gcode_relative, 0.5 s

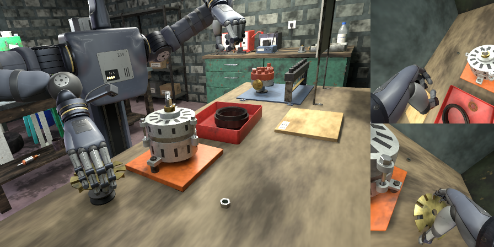R 511 -236 58, 5 -1 -100, 100 -8 5, 96, tips 14 -15 122, 21 111 121, 4 110 124, -12 109 121, -28 103 103. L 514 184 274, 1 0 -100, -97 25 -1, 7, tips 18 -32 107, 18 -63 108, 6 -43 74, -10 -40 66, -21 -39 60. Camera 1002 -344 345, -75 55 -37, 62 78 -9

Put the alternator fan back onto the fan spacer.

T1 G91 G1 X1.4 Y24.3 Z82.2 A0.2 B-0.2 C-2.3 S95.1
T1 M100 (thumb) 1.0 -0.7 -0.3
T2 G91 G1 X0.0 Y0.0 Z0.0 A0.0 B0.0 C0.0 S6.2
